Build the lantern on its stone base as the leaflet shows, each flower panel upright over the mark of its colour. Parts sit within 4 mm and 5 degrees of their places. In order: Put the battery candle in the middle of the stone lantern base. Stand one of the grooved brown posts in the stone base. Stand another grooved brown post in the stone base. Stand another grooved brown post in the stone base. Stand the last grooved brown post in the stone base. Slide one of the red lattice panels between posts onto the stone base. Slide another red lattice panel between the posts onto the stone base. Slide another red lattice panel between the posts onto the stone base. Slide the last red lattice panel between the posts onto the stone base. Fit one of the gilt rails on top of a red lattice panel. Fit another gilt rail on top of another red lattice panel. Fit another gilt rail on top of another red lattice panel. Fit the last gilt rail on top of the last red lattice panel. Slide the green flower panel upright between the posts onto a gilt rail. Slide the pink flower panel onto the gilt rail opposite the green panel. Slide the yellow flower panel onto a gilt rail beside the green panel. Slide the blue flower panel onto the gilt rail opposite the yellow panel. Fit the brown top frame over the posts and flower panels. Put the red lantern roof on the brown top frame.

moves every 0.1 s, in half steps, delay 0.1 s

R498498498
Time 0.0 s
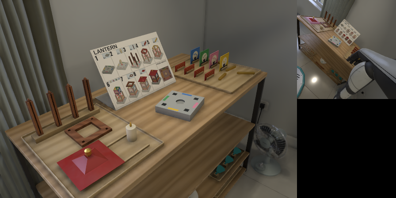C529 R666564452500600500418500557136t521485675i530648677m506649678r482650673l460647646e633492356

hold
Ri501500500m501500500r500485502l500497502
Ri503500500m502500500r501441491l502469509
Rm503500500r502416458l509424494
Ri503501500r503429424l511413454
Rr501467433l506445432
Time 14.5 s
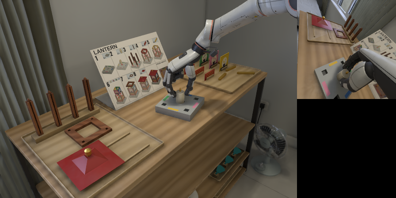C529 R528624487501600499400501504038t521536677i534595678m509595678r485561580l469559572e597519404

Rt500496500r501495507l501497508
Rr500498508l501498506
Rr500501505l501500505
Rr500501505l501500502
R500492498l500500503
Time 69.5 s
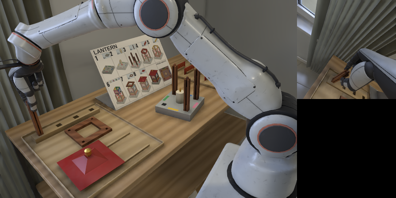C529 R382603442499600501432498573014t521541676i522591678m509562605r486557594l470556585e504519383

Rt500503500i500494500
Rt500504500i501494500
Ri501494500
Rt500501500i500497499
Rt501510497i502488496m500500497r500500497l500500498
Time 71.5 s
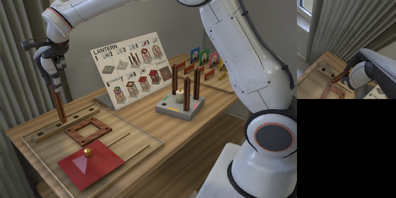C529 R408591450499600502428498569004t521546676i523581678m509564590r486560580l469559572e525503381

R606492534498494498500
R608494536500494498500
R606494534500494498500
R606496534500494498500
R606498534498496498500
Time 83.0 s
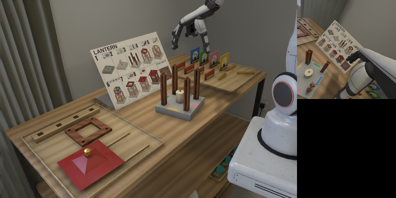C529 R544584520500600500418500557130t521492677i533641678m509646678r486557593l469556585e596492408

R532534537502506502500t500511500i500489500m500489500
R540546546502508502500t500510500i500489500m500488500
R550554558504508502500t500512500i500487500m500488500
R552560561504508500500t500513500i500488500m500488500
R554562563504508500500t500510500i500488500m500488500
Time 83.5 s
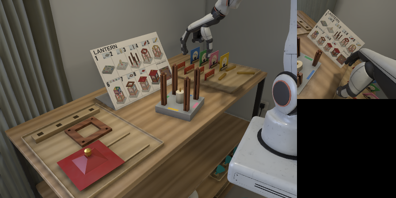C529 R556597533499600502422498562090t521512677i533621678m509626678r486557593l469556585e596495420

R554562563504510500500t500509500i500488500m500488500
R554564563506510501500t500509500i500488500m500488500
R552564561506510501500t500509500i500488500m500488500
R550564558506508499500t500509500i500488500m500488500
R541556548506506499500t500509500i500488500m500488500
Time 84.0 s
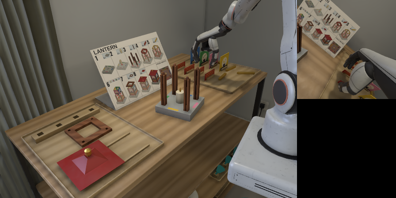C529 R570615551498600504427496568057t521526677i533602678m509607678r486557593l469556585e599502438

R532546537504506500500t500510500i500488500m500488500
R520534522504504500500t500510500i500488500m500488500
R511526513t500511500i500495500m500488500
R507514505504502500500t500512500i500495500m500495500
R502502500t500506500m500494500
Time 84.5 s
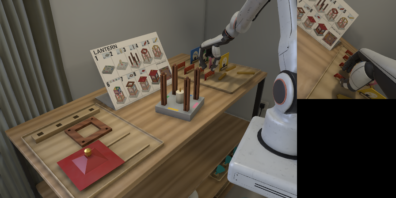C529 R576624557498600506429495570028t521540677i533588678m509590678r486557593l469556585e601507446

Rt500505500
Rt500503499i500498499m500497499l501500499
Rt500509497i500496498m500496498r500500497l501500497
Rt500501500i501500500m500499500r500500501l501500500
Ri500501501m500500501r500500501l500500501
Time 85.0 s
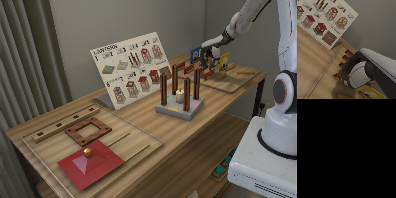C529 R576624557498600507429494571012t522550675i533583677m509584677r486557592l470556583e601507446

Ri500502501
R500500498m500501500
R500510498
R500520500
R500528500
R500528498502500500500
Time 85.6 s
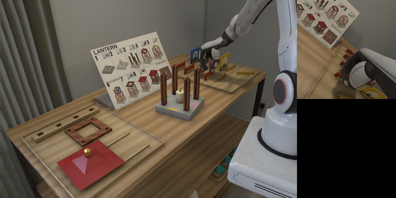C529 R576628558498600507429494571017t521547677i534585678m509586678r486557594l470556585e601508448

R500524496
R500516498
R500508498
hold
hold
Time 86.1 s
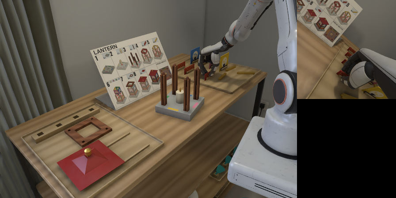C529 R576633557498600508429494570017t521547677i534585678m509586678r486557594l470556585e601510450

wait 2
Rt500506500i500495500m500495500
hold
Rt500506500i500495500m500495500
Rt500506500i500495500m500495500
Rt500505500i500495500m500495500
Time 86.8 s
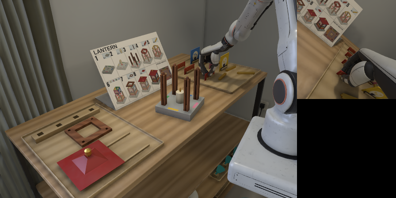C529 R576633557498600508429494570006t522553677i534580678m509581678r486557594l470556585e601510449

Rt500505500i500495500m500495500
R500492498t500504498i500498499m500499499
R500480498t501511496i499496498m500497498r500500497l500500497
R498466498t501517493i498494497m499494496r500500496l501500496
R495452494500504500500t502518494i498492497m499492496r500500496l501501496
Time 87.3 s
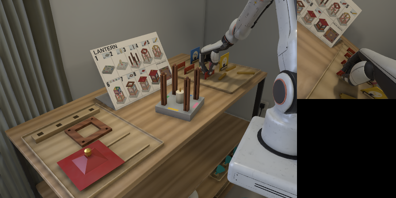C529 R575629557498600508429493570000t522557676i534577678m509578678r486557591l470556582e601508448

R488444483500510500500r500500496l501501496
R479440468500518500500r500500496l501501496
R470442457500526498500r500501496
R464446453500530498500r500501496l500501497
R464452453498530500500r500501496l500501497
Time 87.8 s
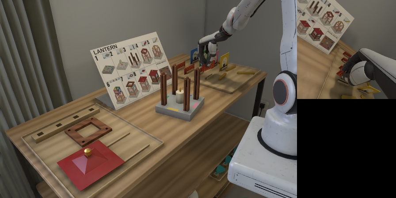C529 R570615551500600508442493581000t521557676i534577678m509578678r486557586l470557577e598501435

R468462457498526500500
R473470464500522498500r499501497l500501497
R475472468500520498500
R475474468498520500500r499502498l500501498
R477476468498520500500
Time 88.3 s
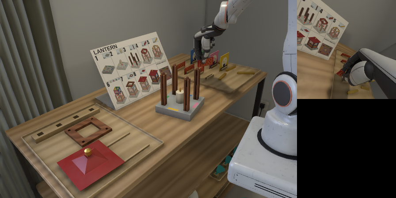C529 R562605540501600508464493593000t521557676i534577678m509578678r486559581l469559573e595494417

R477478470498520500500
R475476470500520500500r500502499
R475478466500520498500
R475476466500520498500
R473476464498524500500
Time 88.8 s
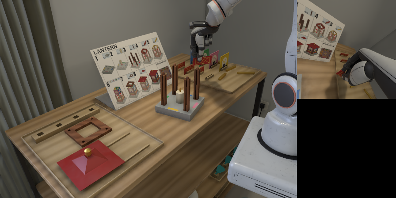C529 R555599531503600508483493598000t521557676i534577678m509578678r486561580l469559572e595492407

R468472457498528500500
R461466449498534498500
R459464446498536498500
R457466446498536498500
R457468446498536498500
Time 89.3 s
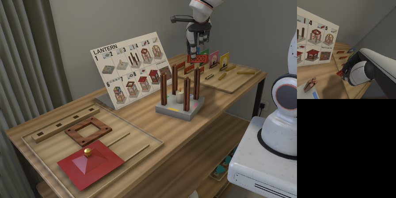C529 R545590518504600507514492599000t521557676i534577678m509578678r486561580l469559572e596491400

R457472446498536500500
R459474446496536500500
R461478449496534498500
R466484457496530498500
R470492463496524498500
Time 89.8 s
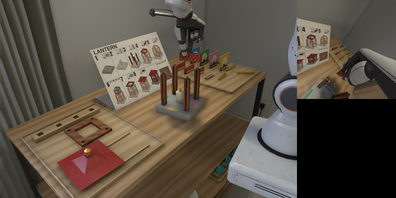C529 R534583505506600507545491589000t521557676i534577678m509578678r486561580l469559572e592491402

R479500472496516498500
R488506479496512500500
R495506488
R498502496496502500500
hold
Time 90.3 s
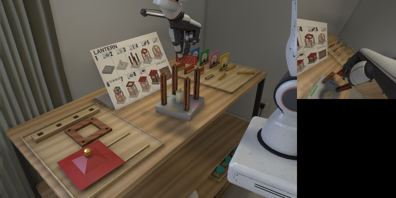C529 R530584501506600505553492584000t521557676i534577678m509578678r486561580l469559572e589492403

hold
hold
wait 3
R502502500502500498500
R500506500t502516494i498491496
R500508500502502498500
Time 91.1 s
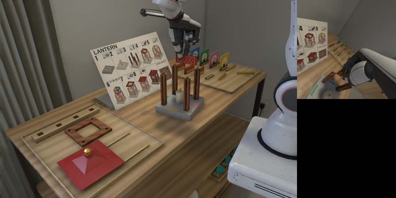C529 R530584501507600504554493584000t521557676i534577678m509578678r486561580l469559572e588492404

R500508500502502498500
R500508500
R502508500
R502510500
R502510498
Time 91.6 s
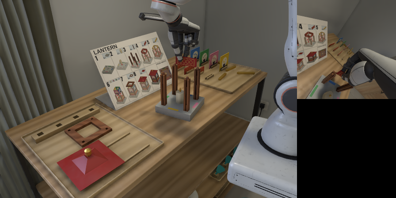C529 R530586501509599505554491584000t521557676i534577677m509578678r486561580l469559572e587492405

R502510498
R502508500
R502508500
R502506500
hold
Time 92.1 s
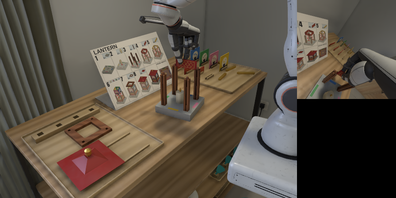C529 R530590501509599505554491584000t521557676i534577677m509578678r486561580l469559572e586492405

R500500500
hold
hold
hold
R502516500
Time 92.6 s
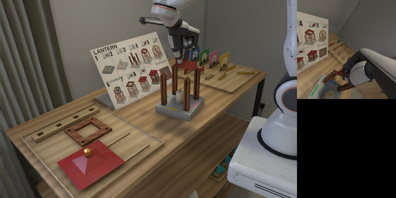C529 R530590501509599505554491584000t521557676i534577677m509578678r486561580l469559572e586492406

R502536500
R504554500500502500500
R502560500
R502564500500502502500
R502566498
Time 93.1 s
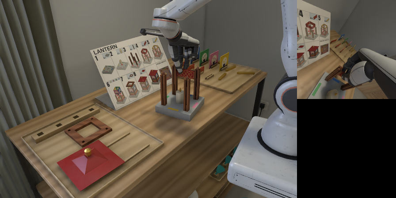C529 R530604501508600505555491583000t521557676i534577677m509578678r486561580l469559572e581494410

R502568500
R502566500
R502560500
R504554498
R502540498
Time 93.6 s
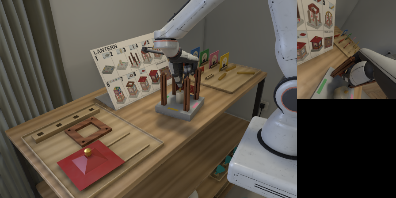C529 R530622501508600505555491583000t521557676i534577677m509578678r486561580l469559572e574497416

R502528498
R502512498
hold
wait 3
R502498500500500500500
hold
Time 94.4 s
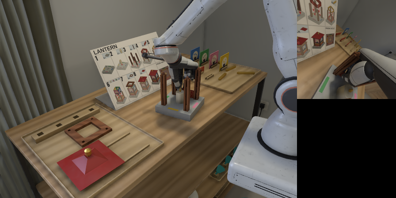C529 R530625501508600505555491583000t521557676i534577677m509577677r486561580l469559572e572498417

hold
hold
Rt501510497i499495499m500495498
Rt500502500i500499500m500499500
Rt500499500i500501500m500501500
Rt500499500i500502500m500502500
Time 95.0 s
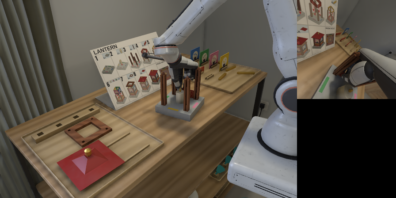C529 R530625501508600505555491583000t521556677i534577678m509578678r486561580l469559572e572498417

Rt500498499i500502499m500502499
Rt500498500i500503500m500503500
Rt500496500i500504500m500504500
Rt500497500i500502500m500502500
Rr501500500l499500500
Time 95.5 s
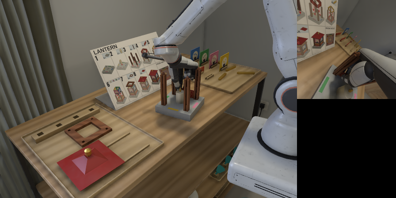C529 R530625501508600505555491583008t521552677i534582678m509582677r486561580l469559572e572498417

hold
R502496498
R502486498502502502500r499500500l501500500
R502468500
R502448500
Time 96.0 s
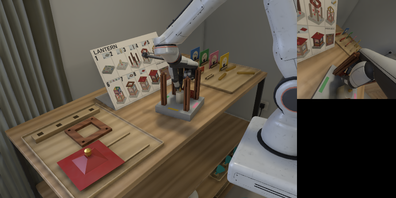C529 R530624501508600505556491583009t521551676i534581677m509582677r486561580l468559572e573497416

R502432500l501500500
R502418500
R504416500500498500500
R508426503498494500500t500499500i500501500m500501500r500498505l500499502
R517442508498490500500r500499506l501497507
